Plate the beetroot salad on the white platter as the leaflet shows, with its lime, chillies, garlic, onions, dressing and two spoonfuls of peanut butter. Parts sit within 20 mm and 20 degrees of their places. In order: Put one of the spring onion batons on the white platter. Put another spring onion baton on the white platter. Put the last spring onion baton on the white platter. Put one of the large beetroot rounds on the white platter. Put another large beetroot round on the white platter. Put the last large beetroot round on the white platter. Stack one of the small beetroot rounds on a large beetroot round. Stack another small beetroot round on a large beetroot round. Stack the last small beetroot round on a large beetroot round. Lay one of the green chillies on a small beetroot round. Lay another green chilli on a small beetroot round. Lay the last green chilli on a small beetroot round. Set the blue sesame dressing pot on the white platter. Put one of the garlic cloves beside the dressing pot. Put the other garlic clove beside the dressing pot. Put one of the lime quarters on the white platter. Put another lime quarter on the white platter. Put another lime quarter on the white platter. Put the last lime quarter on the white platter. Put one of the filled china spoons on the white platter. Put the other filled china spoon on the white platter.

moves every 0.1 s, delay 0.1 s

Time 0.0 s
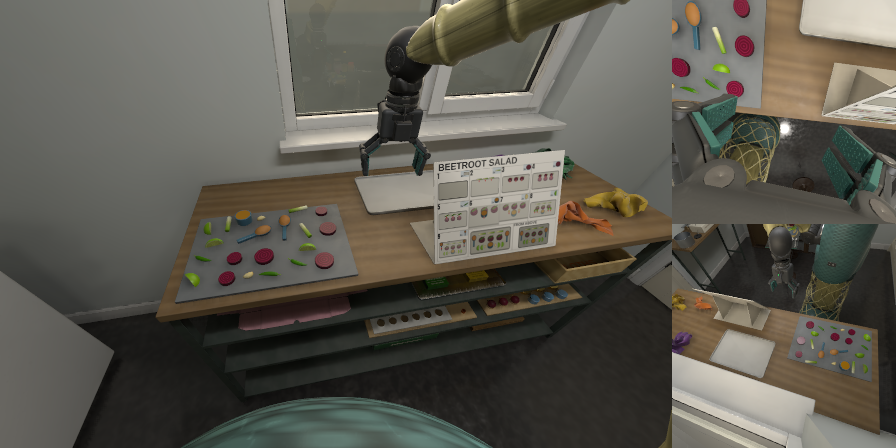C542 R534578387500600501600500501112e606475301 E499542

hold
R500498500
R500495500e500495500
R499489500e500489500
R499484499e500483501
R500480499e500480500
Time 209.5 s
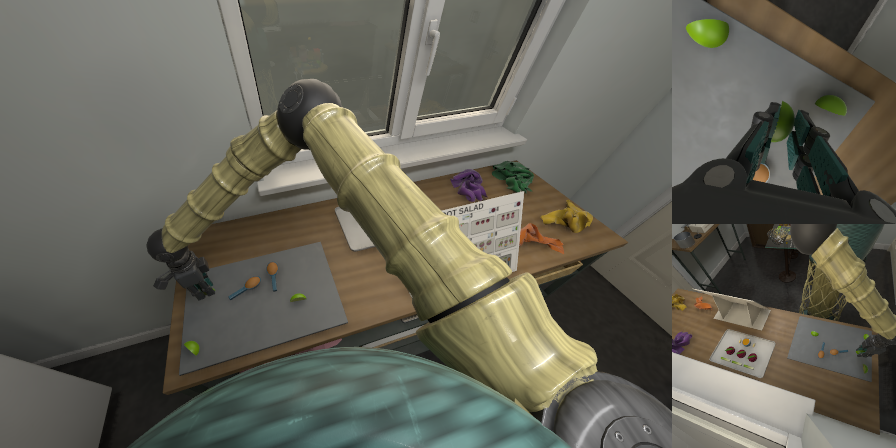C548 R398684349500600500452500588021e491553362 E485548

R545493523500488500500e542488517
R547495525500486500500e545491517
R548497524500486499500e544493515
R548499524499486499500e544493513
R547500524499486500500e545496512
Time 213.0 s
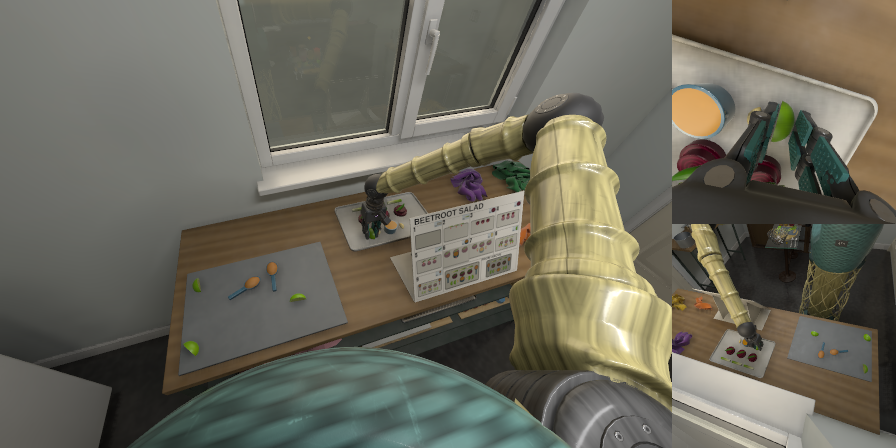C548 R536699420500600500404500472030e609560368 E485548

hold
hold
hold
R500493500
R500486500
R499478499
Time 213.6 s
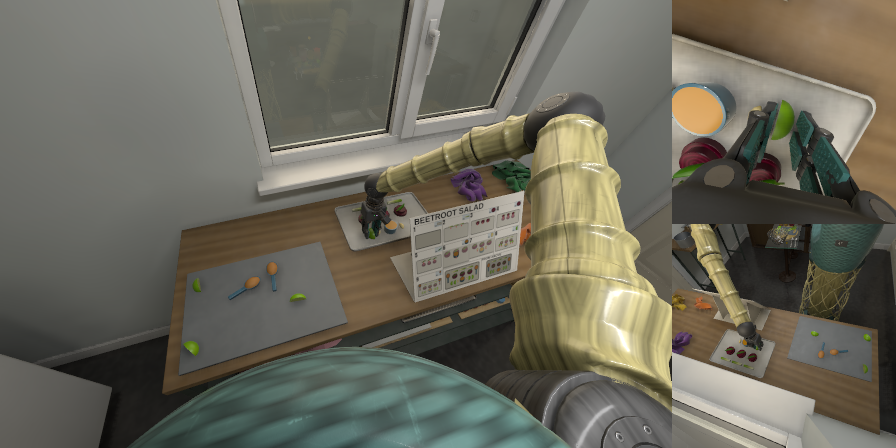C548 R536696421500600500404500472028e609559367 E485548

R497472498500500500505e508486494
R484471494e501485497
R470474489500499500507e488485503
R459482484e477487508
R452489482500499499504e471491511
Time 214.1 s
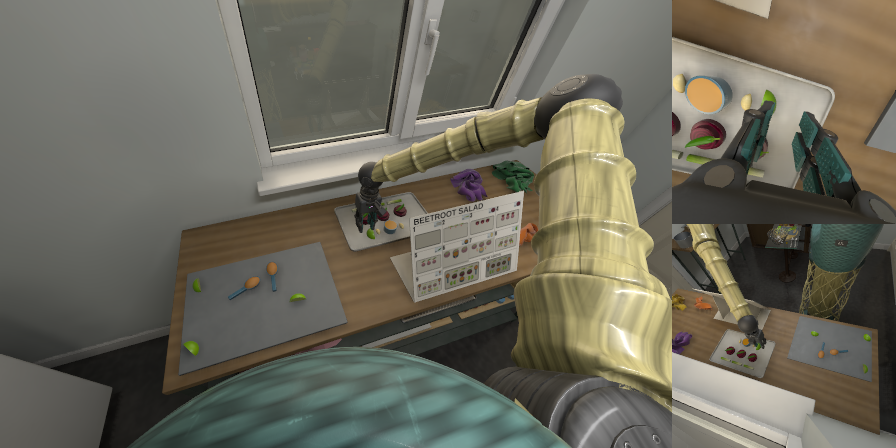C548 R527683417499600500404500471036e609552366 E485548

R449495480500498499500e466495513
R449497480500498500503e463497513
R450499481499498500500e463498512
R450499481499498500503e462499511
R450500481e461499510
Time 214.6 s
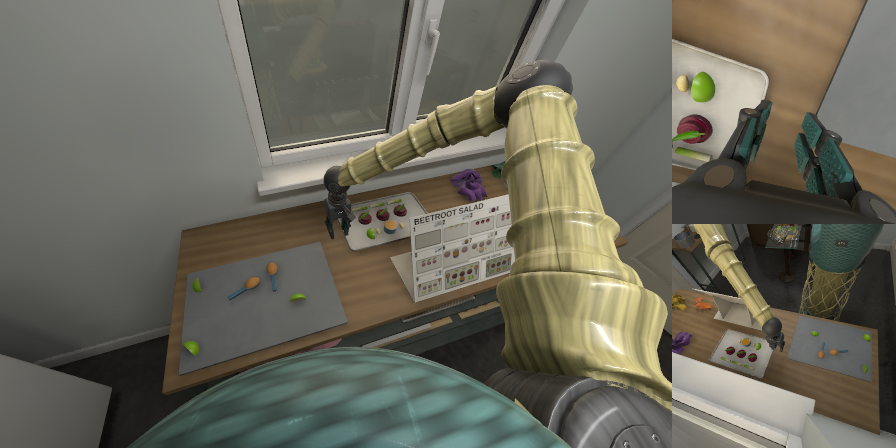C548 R500681407501600500405500468044e590549373 E485548

R450500481500499501500e460500509
R449500481500498501500e458502508
R450500481500498500500e460501506
R451500481500498500500e459503505
R449499481e458502503
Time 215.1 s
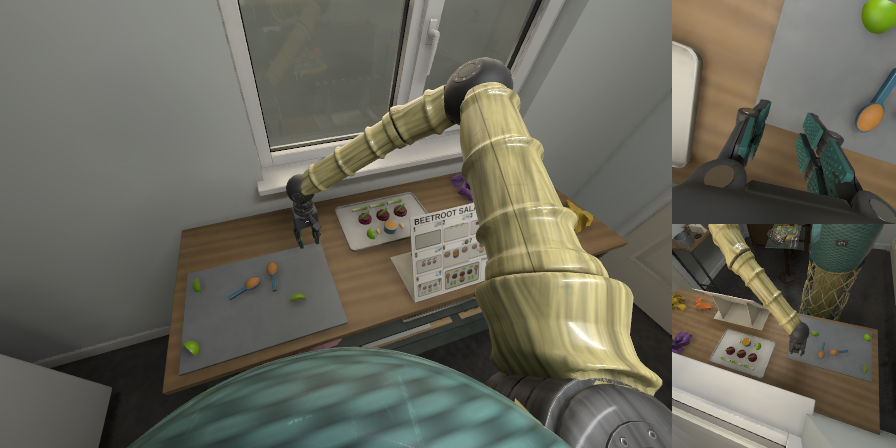C548 R473681396500600500406500466045e567549377 E485548

R449500480501498500500e457504502
R450500480e459506501
R449500480500498501500
R450500482500498501500
R449499481e457507496
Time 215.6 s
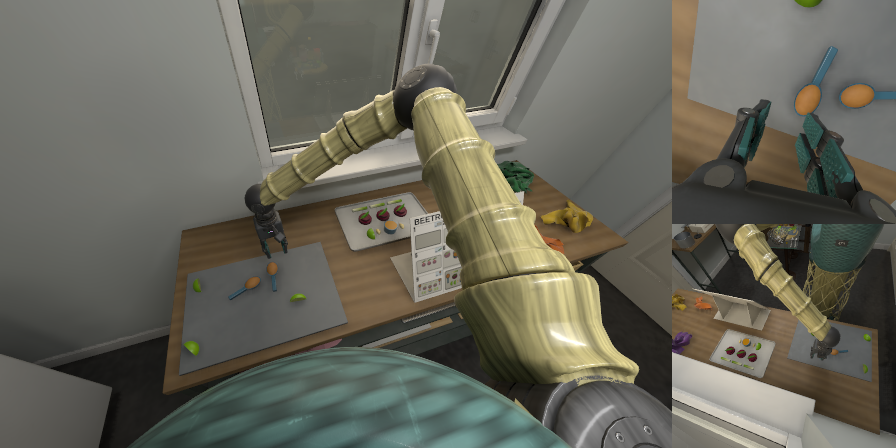C548 R442681385500600500408500462045e538552378 E485548

R450500481500498500500e459510495
R450500481e457510493
R450500481500498501500e457508491
R450500480e458510490
R450500480501498500500e458511488
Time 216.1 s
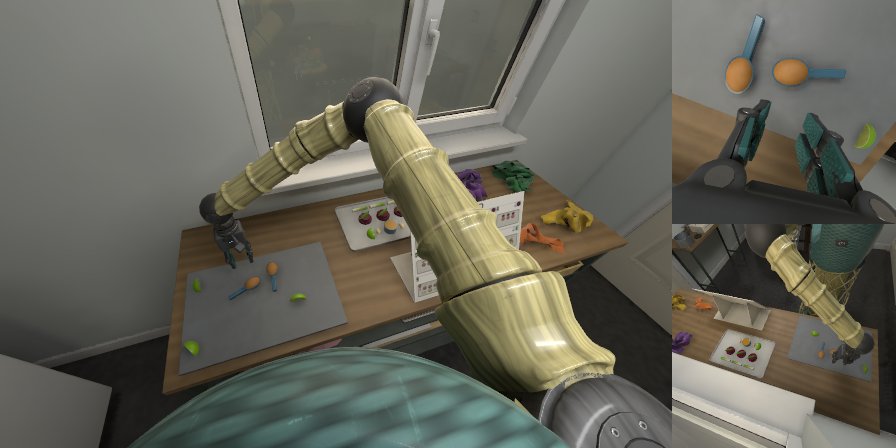C548 R417681375500600499409500459045e519556374 E485548

R450500481501498500500
R451502481500498501500
R452504482e461515484
R456506484501499501500e464518484
R464508486
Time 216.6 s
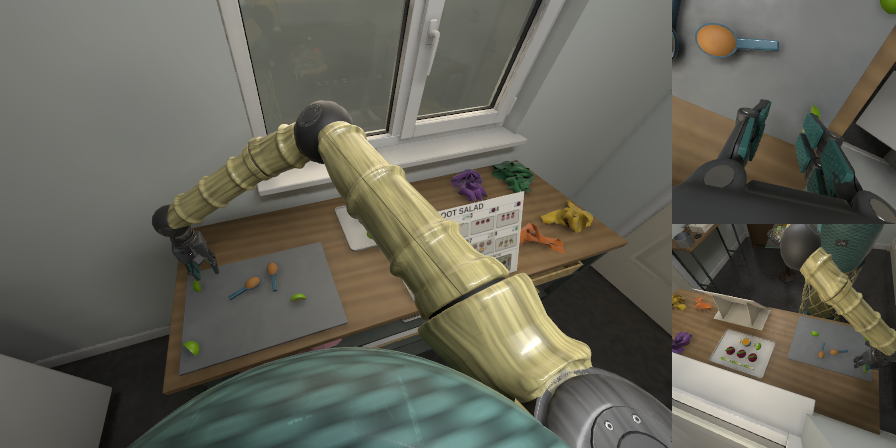C548 R390682365500600499410500457045e496563367 E485548

R472510489500499500500
R482512493
R490514496
R496512499501500501500
R499509500
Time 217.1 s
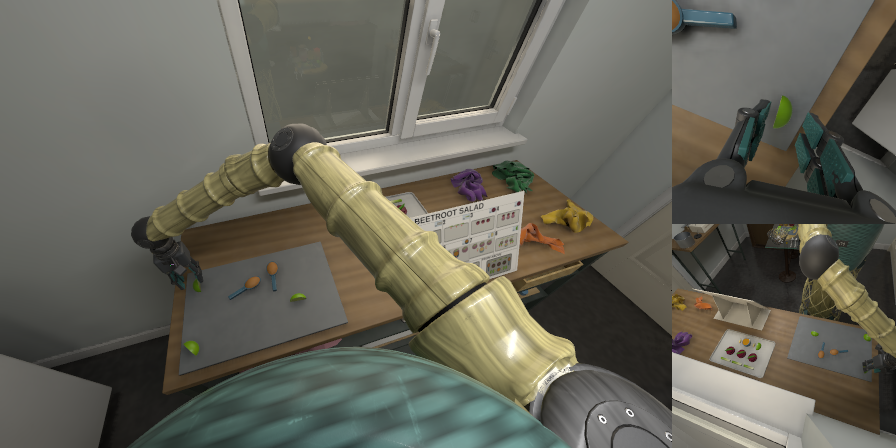C548 R379689360501600500410500456045e484571360 E485548

hold
hold
hold
hold
R501505499
R502510499
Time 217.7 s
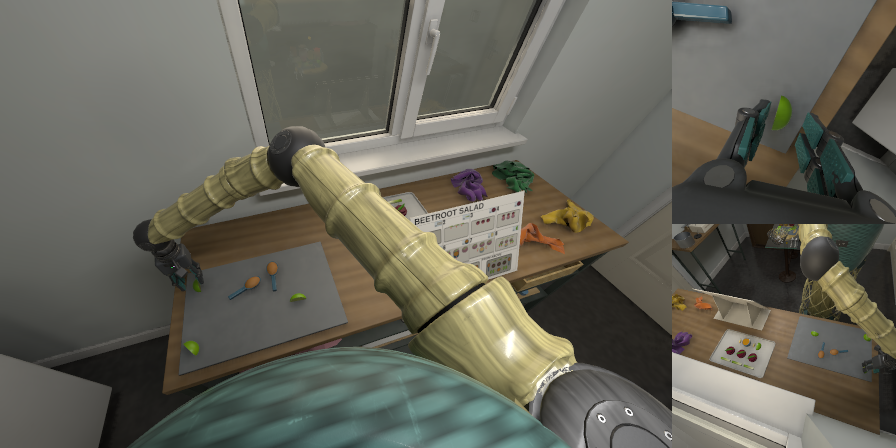C548 R379690360500600500410500456045e483573359 E485548

R501513499e500511501
R500512500
R500510500
R500508499
R500504499
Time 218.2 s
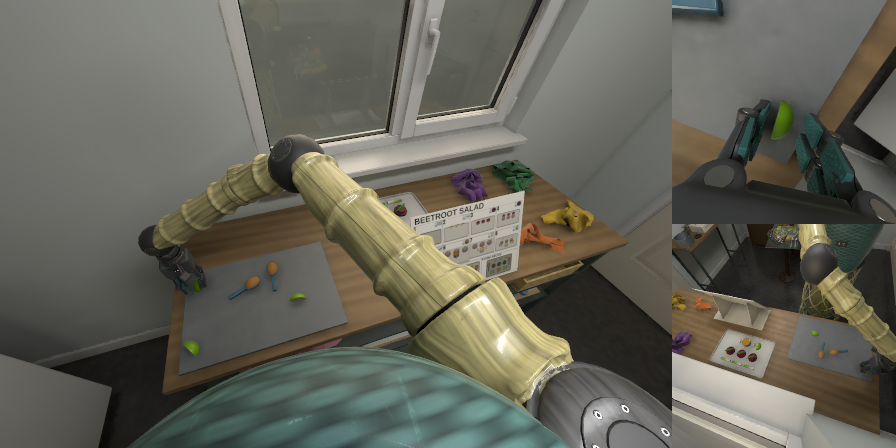C548 R379697360500600500410500456045e482577359 E485548

hold
R500499501500500500470
hold
R500500500
hold
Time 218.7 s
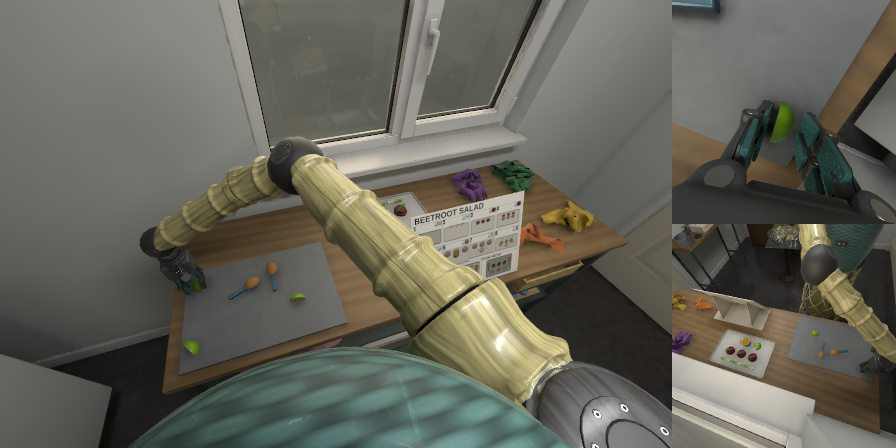C548 R379697360500600500410500456021e482577359 E485548

hold
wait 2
R500499500
R500497500
R500492500
R500487499
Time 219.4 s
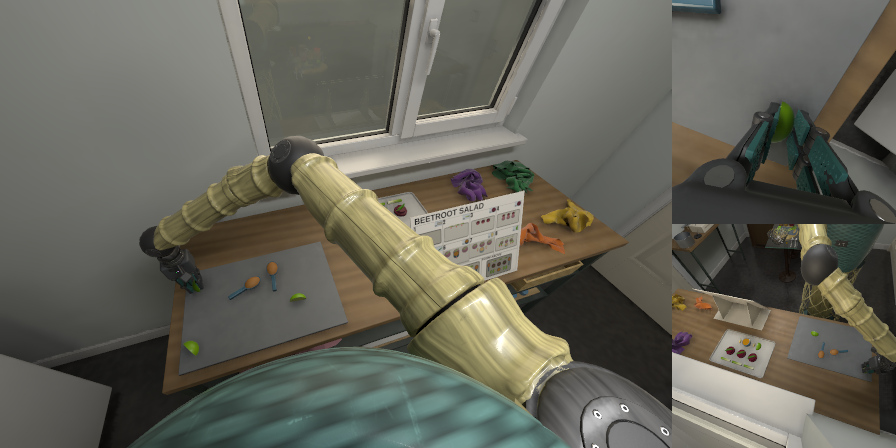C548 R380696360500600500410500456021e482576359 E485548

R500484499
R500484499
R500487500e506495503
R501492500e505499503
R501496500e501499501
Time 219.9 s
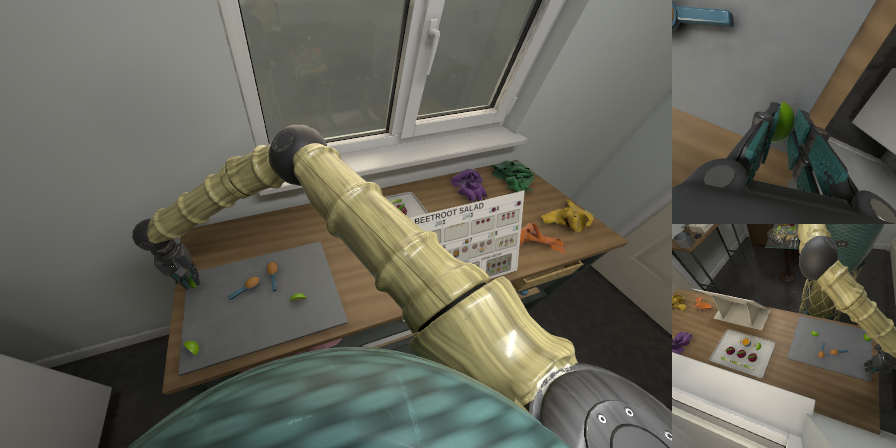C548 R380689360500600500410500456021e484572360 E485548

Re500499500
hold
hold
R503494501
R507488503
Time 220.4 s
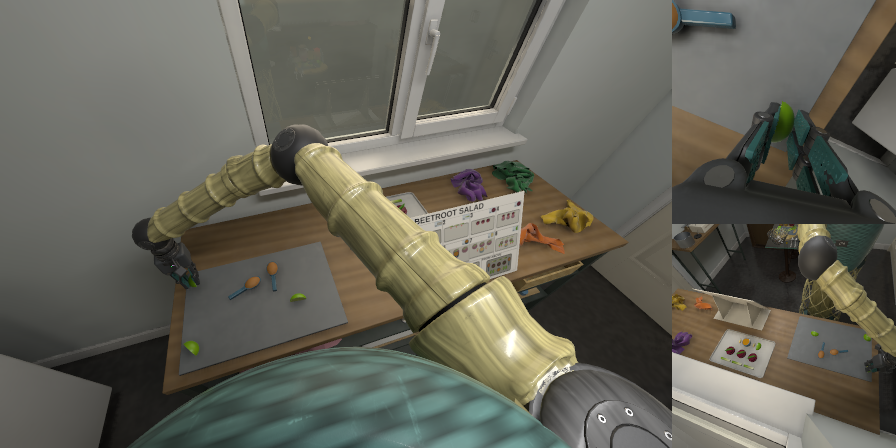C548 R380688360500600500410500456021e485571360 E485548

R517485507
R529486511500501500500
R540489515
R546492518499502500500e541486519
R549496519e542488518
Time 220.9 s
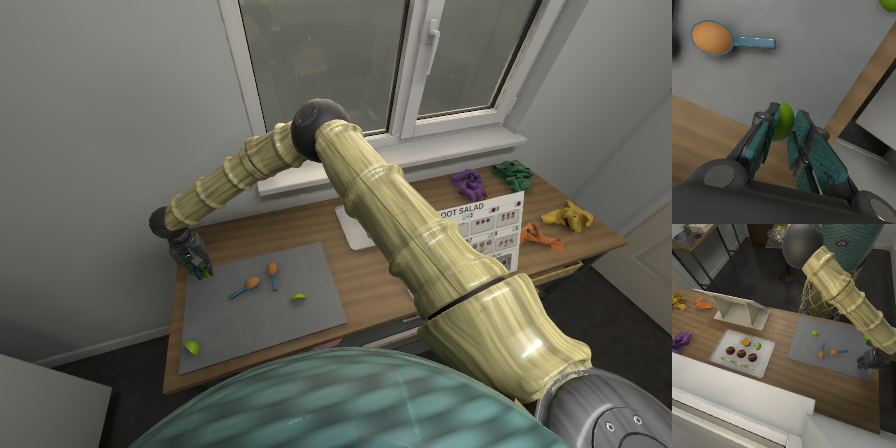C548 R394681366499600501410500457021e495562366 E485548

R550498519499502499500e541487515
R549499519e542491514
R549500519500502499500e542491512
R549500519500502500500e542489510
R549500519500502500500e543492509
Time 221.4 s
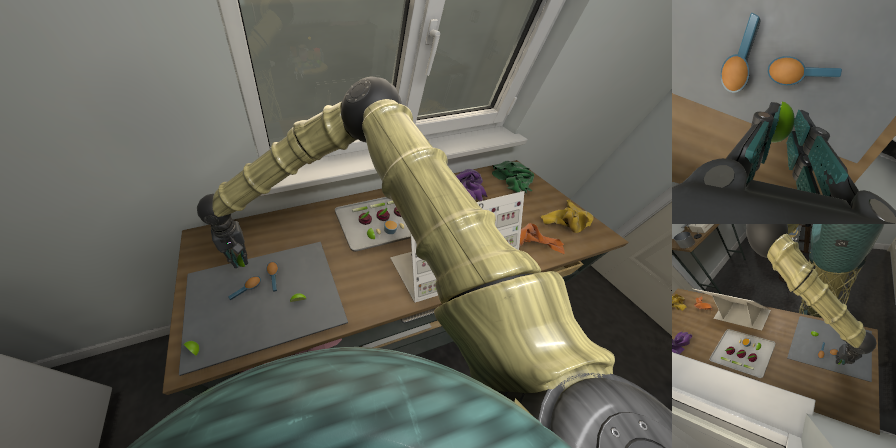C548 R424681377499600500408500460021e523555375 E485548

R549499519e541492507
R549500519499502499500e540492505
R548500518e542494504
R548500518500502499500e543496503
R549499519e543494501
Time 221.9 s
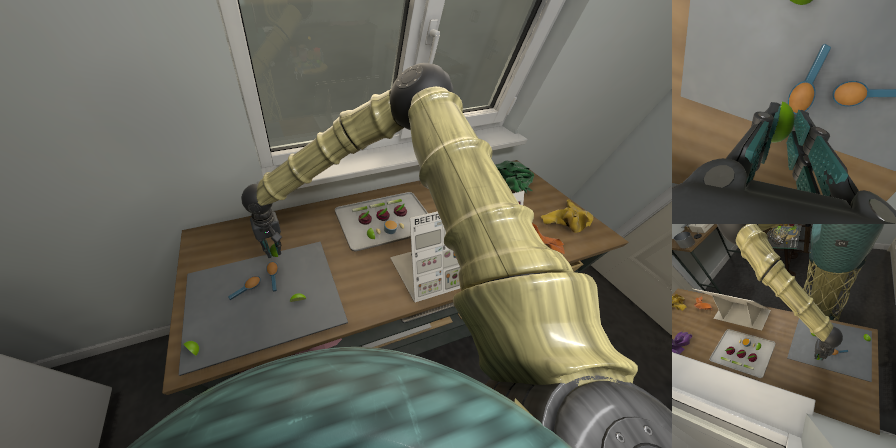C548 R448681387500600500407500463021e542551378 E485548

R549499518500502500500e542496500
R549500519500502500500e543495498
R549501519500502500500e541498497
R548500519500502499500e542497495
R549499519500502499500e541498494
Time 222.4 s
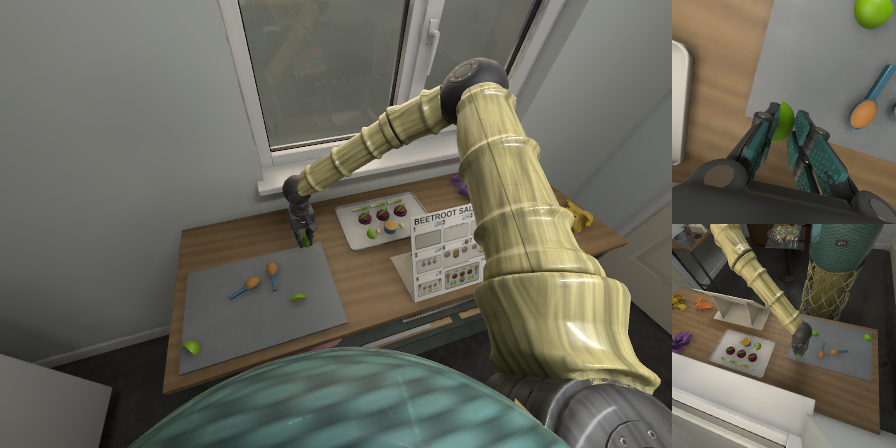C548 R475681398499600500406500466021e566549378 E485548

R548499518e540499493
R549500519500502500500e539500492
R549501519e537501491
R549501519500502500500e536502490
R548503519500502499500e536503489
